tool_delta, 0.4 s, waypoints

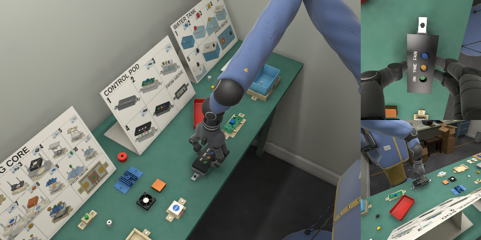R 107 1040 732, -1 100 0, 83 1 -56, 49, tips 0 -37 176, 15 35 178, -15 35 178. Camera 1888, 0 75 66, 100 0 0

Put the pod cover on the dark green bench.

R500488473500500500485t500532489i500474492m500474492
